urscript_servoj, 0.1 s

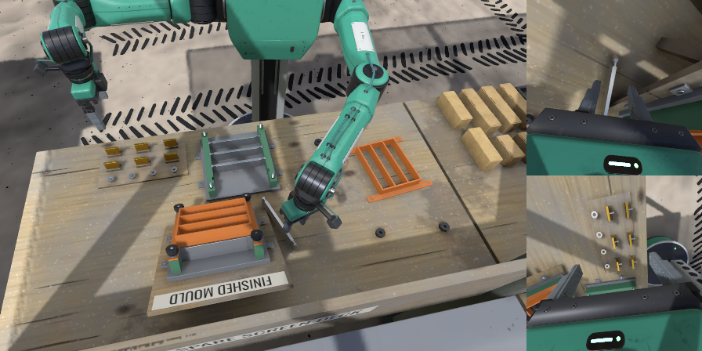R joints 108 72 -88 95 -82 108 -76, 538 -496 278, 0 0 -100, -98 -18 0, 110. L joints 89 4 -87 36 91 -83 -117, 815 46 114, 8 -13 -99, 50 -85 16, 44. Torso joints 605. Base. Camera 1189 -58 953, -54 2 -84, 1 100 1
servoj([1.8894, 1.2528, -1.5417, 1.6650, -1.4395, 1.8888, -1.3216]) # right
rq_move(0) # right
servoj([1.5524, 0.0670, -1.5184, 0.6321, 1.5887, -1.4427, -2.0460]) # left
rq_move(154) # left
set_torso([0.605])
set_base([0.000, 0.000, 0.0000])

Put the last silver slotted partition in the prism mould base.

servoj([1.8865, 1.2546, -1.5432, 1.6667, -1.4407, 1.8849, -1.3223]) # right
servoj([1.5238, 0.0630, -1.5287, 0.6260, 1.5790, -1.4097, -2.0480]) # left
set_torso([0.607])
set_base([0.000, 0.000, -0.0001])
